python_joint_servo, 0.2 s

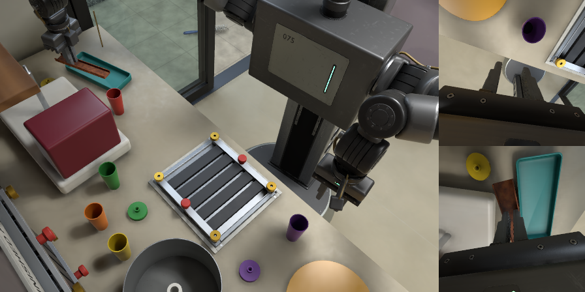R joints 137 59 -146 77 -82 24 -7, 468 -616 104, 0 0 -100, -96 -27 0, 7. L joints 137 38 -117 135 -67 28 4, 387 250 142, 0 0 -100, 0 -100 0, 36. Torso joints 628. Base. Camera 855 281 886, -46 -35 -82, -64 77 3
right.servo_j([2.398, 1.036, -2.551, 1.351, -1.435, 0.426, -0.128])
right.gripper.move(0.007)
left.servo_j([2.384, 0.662, -2.034, 2.358, -1.178, 0.485, 0.074])
left.gripper.move(0.036)
torso.move(0.628)
base.move(0.000, 0.000, 0.000)

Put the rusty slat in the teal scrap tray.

right.servo_j([2.397, 1.038, -2.553, 1.346, -1.433, 0.427, -0.133])
right.gripper.move(0.013)
left.servo_j([2.385, 0.657, -2.032, 2.359, -1.176, 0.487, 0.081])
base.move(0.000, 0.000, -0.034)
